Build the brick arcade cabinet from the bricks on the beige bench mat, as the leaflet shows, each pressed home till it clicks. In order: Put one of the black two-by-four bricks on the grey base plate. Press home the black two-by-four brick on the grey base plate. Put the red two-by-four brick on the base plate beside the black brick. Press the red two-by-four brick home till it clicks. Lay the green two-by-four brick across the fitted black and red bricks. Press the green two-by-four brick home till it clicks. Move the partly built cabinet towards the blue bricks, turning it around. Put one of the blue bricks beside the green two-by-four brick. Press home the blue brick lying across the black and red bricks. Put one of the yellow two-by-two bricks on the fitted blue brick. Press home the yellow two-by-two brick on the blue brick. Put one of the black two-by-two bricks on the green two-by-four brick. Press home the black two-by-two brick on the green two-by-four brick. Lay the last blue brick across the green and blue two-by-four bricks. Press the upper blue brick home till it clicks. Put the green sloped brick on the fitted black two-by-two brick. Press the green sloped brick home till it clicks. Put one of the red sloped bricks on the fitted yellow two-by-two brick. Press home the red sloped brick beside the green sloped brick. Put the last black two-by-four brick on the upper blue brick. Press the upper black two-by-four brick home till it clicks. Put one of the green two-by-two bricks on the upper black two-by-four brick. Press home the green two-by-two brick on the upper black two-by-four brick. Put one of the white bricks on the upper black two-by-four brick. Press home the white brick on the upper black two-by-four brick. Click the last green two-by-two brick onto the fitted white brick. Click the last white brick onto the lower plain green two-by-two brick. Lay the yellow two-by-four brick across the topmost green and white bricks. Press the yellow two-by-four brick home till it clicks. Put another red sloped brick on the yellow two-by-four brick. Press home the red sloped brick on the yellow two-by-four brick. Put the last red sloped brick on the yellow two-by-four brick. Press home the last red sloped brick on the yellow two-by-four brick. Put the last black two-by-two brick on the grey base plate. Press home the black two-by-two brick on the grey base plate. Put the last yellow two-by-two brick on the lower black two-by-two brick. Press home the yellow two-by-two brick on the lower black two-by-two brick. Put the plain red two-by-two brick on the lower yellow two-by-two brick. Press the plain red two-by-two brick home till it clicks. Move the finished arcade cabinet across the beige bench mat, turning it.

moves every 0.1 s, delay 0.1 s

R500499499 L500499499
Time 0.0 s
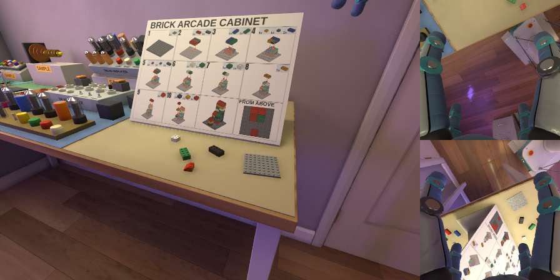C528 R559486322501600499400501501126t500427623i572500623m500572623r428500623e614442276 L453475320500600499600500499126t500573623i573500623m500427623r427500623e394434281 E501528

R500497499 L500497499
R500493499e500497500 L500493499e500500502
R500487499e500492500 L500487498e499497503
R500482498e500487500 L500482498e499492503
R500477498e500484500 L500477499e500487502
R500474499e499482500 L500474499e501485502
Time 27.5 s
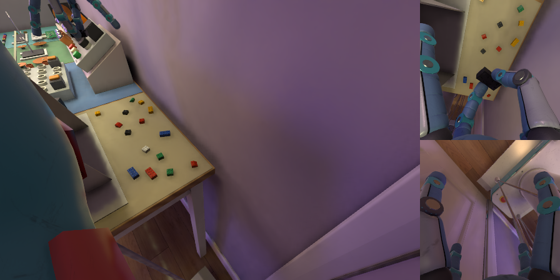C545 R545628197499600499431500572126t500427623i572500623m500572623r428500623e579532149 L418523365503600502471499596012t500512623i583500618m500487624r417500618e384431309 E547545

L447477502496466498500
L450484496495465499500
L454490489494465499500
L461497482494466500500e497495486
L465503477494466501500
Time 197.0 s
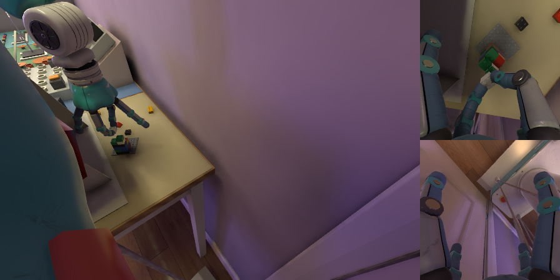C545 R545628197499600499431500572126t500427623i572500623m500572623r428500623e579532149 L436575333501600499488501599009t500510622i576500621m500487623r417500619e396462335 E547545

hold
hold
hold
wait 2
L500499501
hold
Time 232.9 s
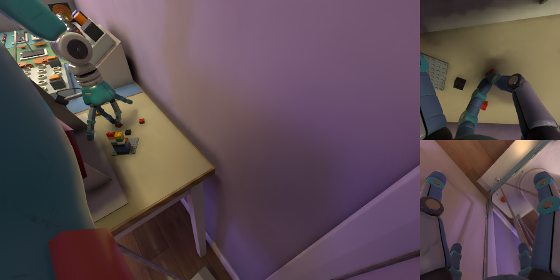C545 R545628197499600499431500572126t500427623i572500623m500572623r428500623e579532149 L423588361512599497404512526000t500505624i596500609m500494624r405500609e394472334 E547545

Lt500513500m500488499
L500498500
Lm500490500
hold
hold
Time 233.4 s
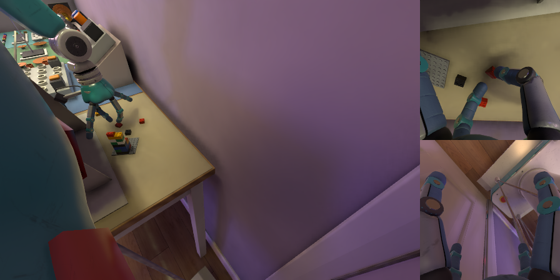C545 R545628197499600499431500572126t500427623i572500623m500572623r428500623e579532149 L423587361512599497404512526021t500518624i596500609m500484623r404500608e394472334 E547545

hold
hold
L499504500
L499510500500501500500
L500511500
L500508500
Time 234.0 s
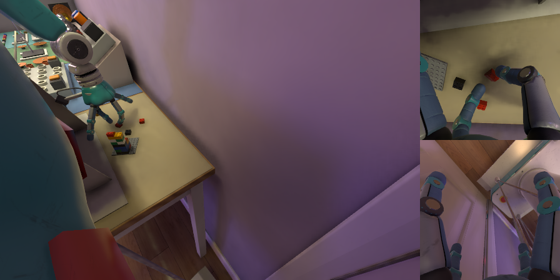C545 R545628197499600499431500572126t500427623i572500623m500572623r428500623e579532149 L423590362512599496404512527023t500518624i596500609m500482623r404500608e395475334 E547545

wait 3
Lt500501500
hold
L500498500
Lt500495500m500505500
hold
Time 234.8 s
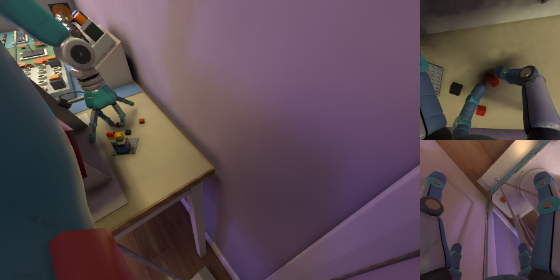C545 R545628197499600499431500572126t500427623i572500623m500572623r428500623e579532149 L423591362511599496404512527023t500518623i596500609m500482623r404500608e395476334 E547545

Lt500495500m500505500
Lt500495500m500505500
Lt500495500m500505500
Lt500495500m500505500
Lt500495500m500506500
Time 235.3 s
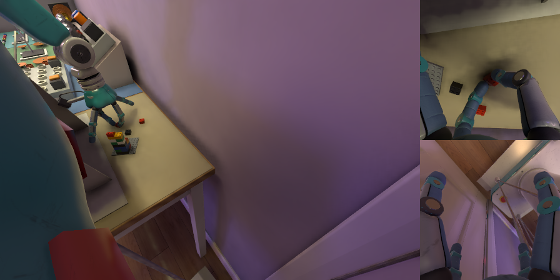C545 R545628197499600499431500572126t500427623i572500623m500572623r428500623e579532149 L423591362512599496404512527008t500510623i596500609m500489624r404500608e395476334 E547545

Lt500498499m500503499r501500501
Li499500501m500503498r502500502
Li498500502r503500502
L500499500i497500502r503500502
L500498500
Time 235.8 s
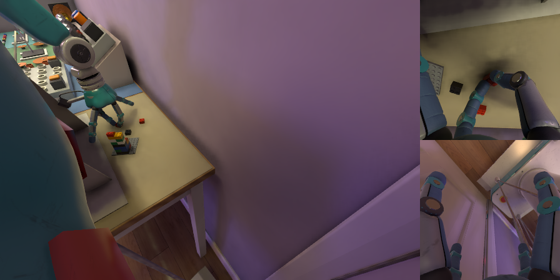C545 R545628197499600499431500572126t500427623i572500623m500572623r428500623e579532149 L423591362512599496404512527006t500509623i595500609m500490624r406500610e395475334 E547545

hold
L500498500i500500501r500500501
Lm500502499
L500498500
hold
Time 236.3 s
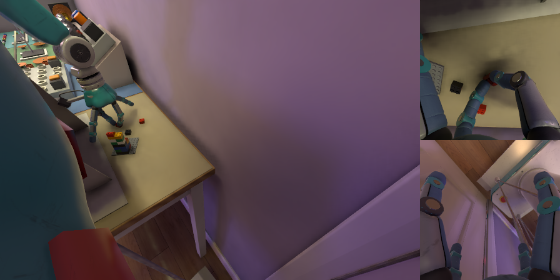C545 R545628197499600499431500572126t500427623i572500623m500572623r428500623e579532149 L423591362512599496404512527005t500509623i594500611m500490623r406500611e395475334 E547545

Li500500499r500500499
Li501500499r499500499
Li501500499r500500499
L499498500i499500500r500500501
L499497500i499500501
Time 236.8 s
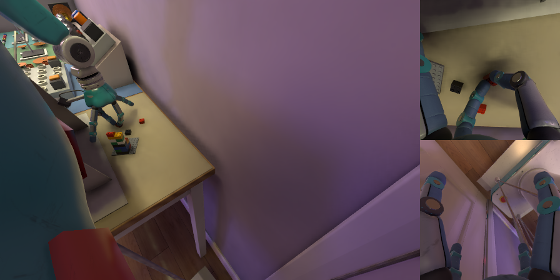C545 R545628197499600499431500572126t500427623i572500623m500572623r428500623e579532149 L423590362512599496404512527005t500509623i594500610m500490623r407500611e395475334 E547545

L500496499
L500494499
L500492500
L500493500
hold
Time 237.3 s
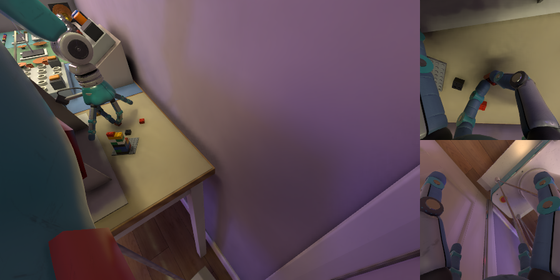C545 R545628197499600499431500572126t500427623i572500623m500572623r428500623e579532149 L423588362512599497404512527004t500509623i593500611m500491623r408500612e394472334 E547545

hold
hold
L500489500
L501478499500499500500
L505470497500489499500
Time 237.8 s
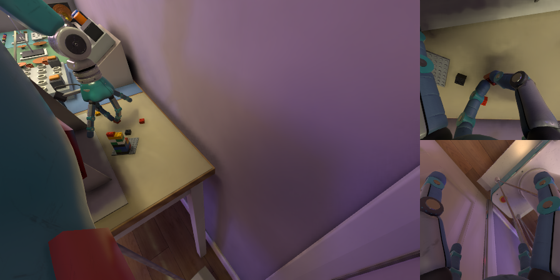C545 R545628197499600499431500572126t500427623i572500623m500572623r428500623e579532149 L423583362512599497404512526004t500509623i593500611m500491623r408500612e394468334 E547545

L510468494500478497500
L514474491500471497500
L515482487500468497500
L515487484500470497500
L514491483501473497500
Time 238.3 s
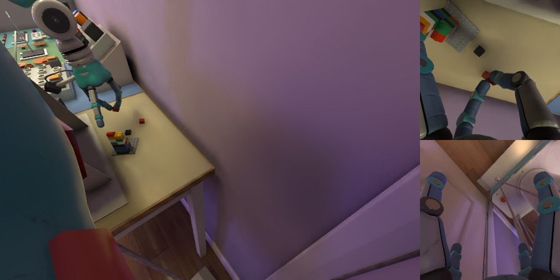C545 R545628197499600499431500572126t500427623i572500623m500572623r428500623e579532149 L430571356517599504404517477004t500509623i593500611m500491623r408500612e392456332 E547545

L513494483501474497500
L512495484501475497500
L511496484501476498500e496502497
L511496482502475498500e493506495
L511496478502471498500
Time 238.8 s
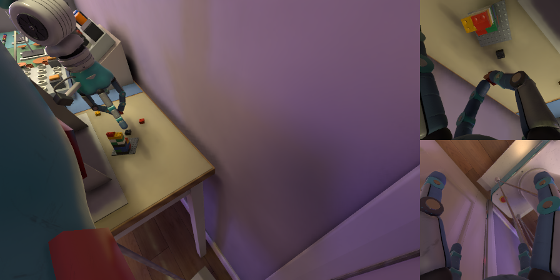C545 R545628197499600499431500572126t500427623i572500623m500572623r428500623e579532149 L437569347517598514425522438004t500509623i593500611m500491623r408500612e390456330 E547545

L511496477503468497500
L511497478504467497500
L509498478504466498500
L506499480503466498500
L504501483503466499500
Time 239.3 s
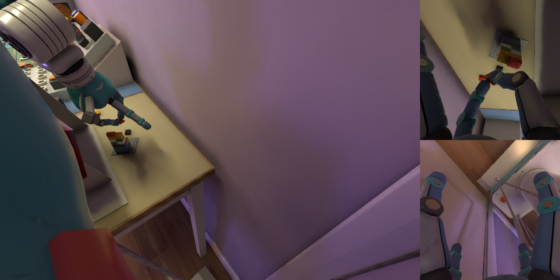C545 R545628197499600499431500572126t500427623i572500623m500572623r428500623e579532149 L442568335507596528475529408004t500509623i593500611m500491623r408500612e387466328 E547545

L502504488504467499500
L500505493503473500500
L499503497501485500500
hold
hold
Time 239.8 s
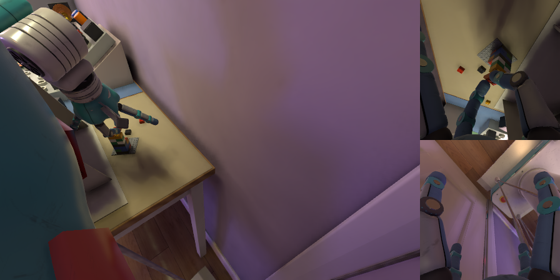C545 R545628197499600499431500572126t500427623i572500623m500572623r428500623e579532149 L442570332496595532512532406004t500509623i593500611m500491623r408500612e386478326 E547545

L498502499501500500500
L496505498501499500500
L496506498
L497504499
L498503500
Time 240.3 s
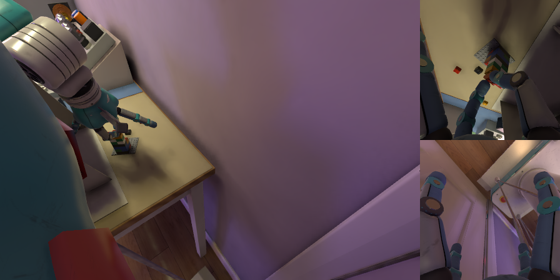C545 R545628197499600499431500572126t500427623i572500623m500572623r428500623e579532149 L441572331496594533512533407004t500509623i593500611m500491623r408500612e385480325 E547545

L499502500t500498499
hold
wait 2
L500498500t500499500
L500497500
hold
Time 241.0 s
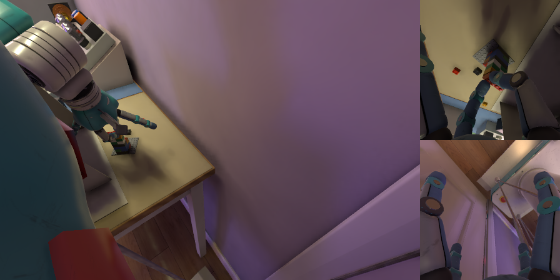C545 R545628197499600499431500572126t500427623i572500623m500572623r428500623e579532149 L441573331496594533512533406004t500508623i593500611m500491623r408500612e385480325 E547545

hold
L500500500m500502499
L500502500
hold
Lm500501500
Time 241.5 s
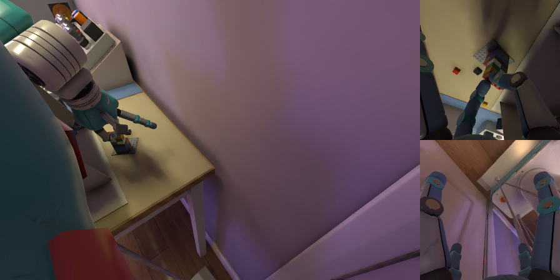C545 R545628197499600499431500572126t500427623i572500623m500572623r428500623e579532149 L441573331496594533512533407002t500508623i593500611m500492622r408500612e385481325 E547545

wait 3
L500499500
Lm500501500
L500499500t500501500m500499500
Lt500502500m500497500
Lt500504500m500496500
Lt500505500m500495500
Lt500508500i502500499m500493500r498500498
Lt500507500i502500498r497500498
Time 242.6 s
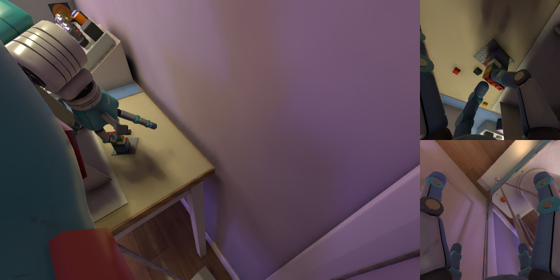C545 R545628197499600499431500572126t500427623i572500623m500572623r428500623e579532149 L441573331496594533512533406013t500513623i593500611m500487622r407500612e385481324 E547545

Li502500498r497500497
Li502500498m500497501
L499498500i502500498
L499493500494500500500r499500499
L499489502488500499500r499500499
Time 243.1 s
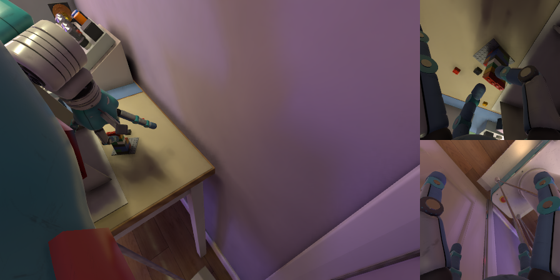C545 R545628197499600499431500572126t500427623i572500623m500572623r428500623e579532149 L441572331496595530512530405022t500518623i592500612m500482623r405500609e385478325 E547545

L497491510482500498500i502500498
L495494517479500498500
L497496514483500498500i502500498
L499498506488500498500i502500498
L499499501493500499500
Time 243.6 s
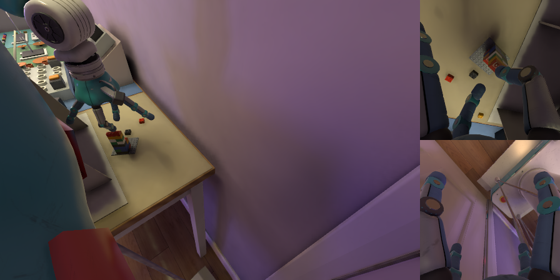C545 R545628197499600499431500572126t500427623i572500623m500572623r428500623e579532148 L439570336500600500513500401023t500518623i591500613m500482623r404500608e389465330 E547545

Li503500497
hold
hold
L500502500
L500504500
